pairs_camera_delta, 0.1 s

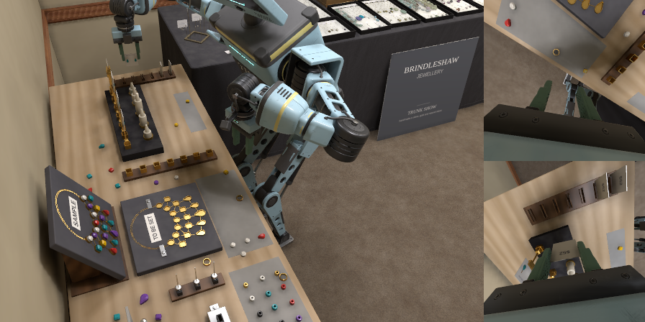R -454 -428 1710, -2 74 67, 97 -16 20, 49. L 2 -48 1295, -1 73 69, -66 -52 54, 48. Base. Camera 1033, 2 -73 -68

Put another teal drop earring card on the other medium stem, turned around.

R: position x=-12 y=+3 z=-31 rotation rx=+0.2 ry=-15.7 rz=-14.6 grip=-10 | L: position x=+0 y=+1 z=+1 rotation rx=+0.1 ry=+0.0 rz=+0.0 | base forward=+0 left=+0 turn_left=+0.0
